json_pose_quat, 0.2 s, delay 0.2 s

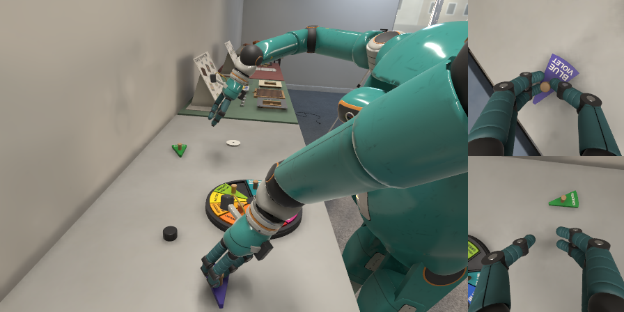R 516 -280 148, 46 9 -88, 19 -98 -1, 32, tips 0 -25 145, 12 24 146, -12 24 146. L 420 280 34, 44 -8 -90, -65 -72 -25, 8, tips 0 14 145, 12 -10 146, -12 -11 147. Base. Camera 377 701 460, 6 -91 -41, -99 -9 5
{"right": {"position": [0.516, -0.280, 0.148], "rotation": [0.026, -0.966, -0.092, -0.240], "gripper": 0.032, "thumb": [0.000, -0.025, 0.145], "index": [0.012, 0.024, 0.146], "middle": [-0.012, 0.024, 0.146]}, "left": {"position": [0.420, 0.280, 0.034], "rotation": [0.048, -0.899, 0.373, -0.223], "gripper": 0.008, "thumb": [0.000, 0.014, 0.145], "index": [0.012, -0.010, 0.146], "middle": [-0.012, -0.011, 0.147]}, "base": [0.000, 0.000, 0.000]}

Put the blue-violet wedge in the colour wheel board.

{"left": {"position": [0.420, 0.280, 0.041], "rotation": [0.048, -0.899, 0.375, -0.223], "gripper": 0.000, "thumb": [0.000, 0.007, 0.142], "index": [0.012, -0.005, 0.144], "middle": [-0.012, -0.004, 0.144]}}
